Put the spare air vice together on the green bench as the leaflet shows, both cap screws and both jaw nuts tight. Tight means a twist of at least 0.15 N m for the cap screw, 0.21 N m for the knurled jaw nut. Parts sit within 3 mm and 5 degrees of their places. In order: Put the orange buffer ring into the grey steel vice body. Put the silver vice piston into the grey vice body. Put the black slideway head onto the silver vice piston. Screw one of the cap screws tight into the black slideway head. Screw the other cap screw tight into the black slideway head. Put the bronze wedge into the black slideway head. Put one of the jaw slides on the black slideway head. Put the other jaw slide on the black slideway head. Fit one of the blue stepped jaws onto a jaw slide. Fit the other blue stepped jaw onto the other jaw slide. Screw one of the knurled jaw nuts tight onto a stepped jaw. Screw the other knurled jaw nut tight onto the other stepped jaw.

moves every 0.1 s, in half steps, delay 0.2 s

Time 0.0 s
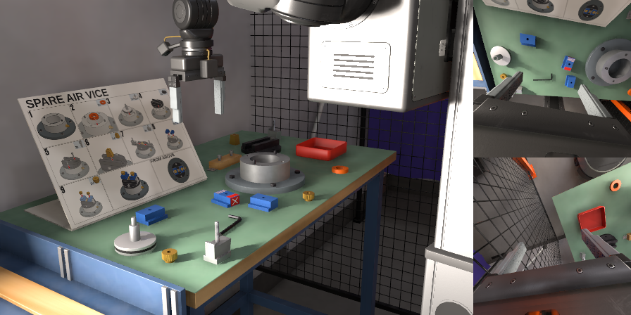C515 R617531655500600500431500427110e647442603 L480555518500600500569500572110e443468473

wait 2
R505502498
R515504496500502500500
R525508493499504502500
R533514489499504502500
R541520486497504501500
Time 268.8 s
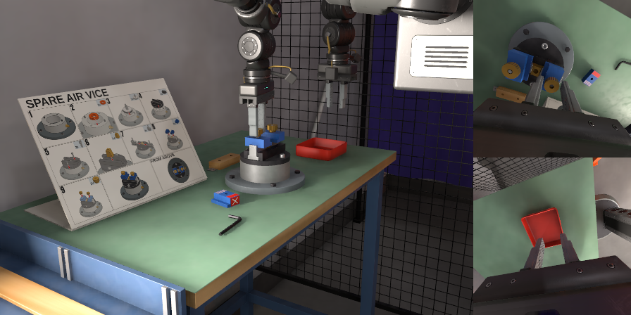C515 R576571634500600500578500437032e624476660 L513575562500600501464501407035e495481509

L500500500500380500500e500496500
L498500499500382500500
L501502498500380500500e503498503
L500500500500380500500
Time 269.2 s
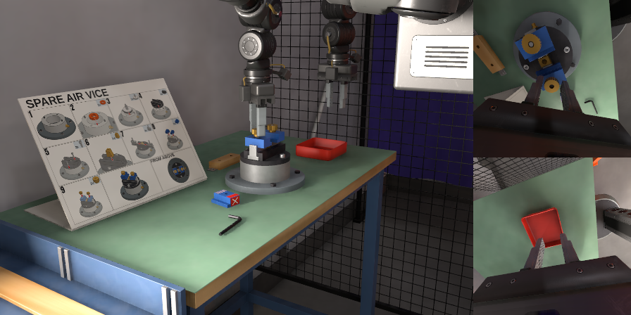C515 R576571634500600500578500437032e624476660 L513575562500600501542501409035e495481509

L500500500500380500500e503494503
L500500500501380498500e500500500
L499498497500380500500e502488501
L501500498500382500500e500498500
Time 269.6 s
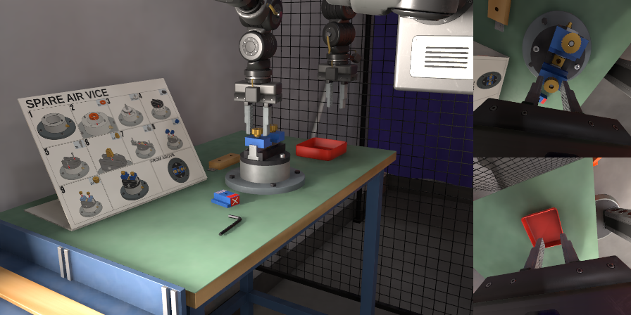C515 R576571634500600500578500437032e624476660 L513575562499600500594501467035e495482509

L500500500500380500500
L500500500500402500500
L500500500500446500500
hold
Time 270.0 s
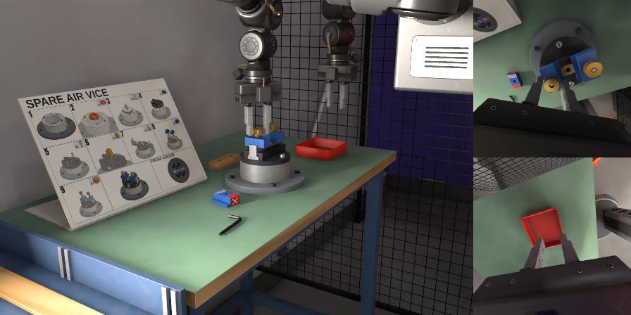C515 R576571634500600500578500437032e624476660 L513575562499600500590501544035e495481509

L501500498500498500500
hold
hold
L500500500500500500478
hold
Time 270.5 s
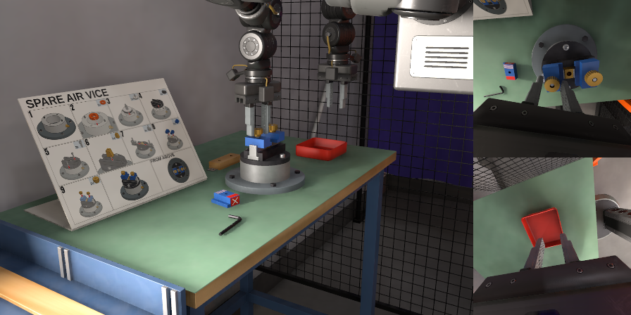C515 R576571634500600500578500437032e624476660 L513575562499600500582501557035e495483509

hold
hold
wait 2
L500500500500508500500
L500500500500544500500e505484504
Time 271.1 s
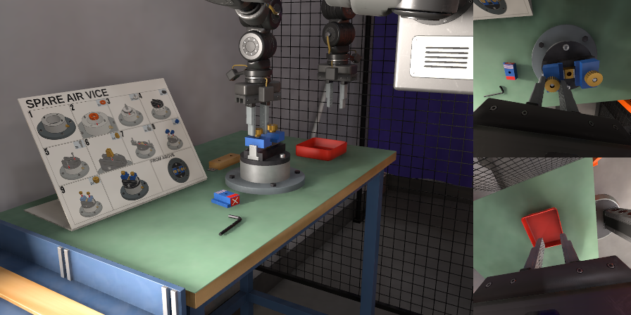C515 R576571634500600500578500437032e624476660 L513575562499600500582501557027e495483509

L500500500500586500500
L500500500500612500500
L502500501500618500500
L502500501500618500500e508472506
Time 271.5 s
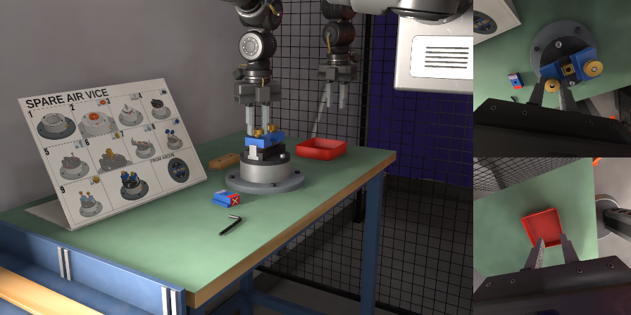C515 R576571634500600500578500437032e624476660 L513575562499600500597501523027e495481509

L503500499500620500500
L503500499500620500500
L503500499498620499500e513472510
L503500499498620499500
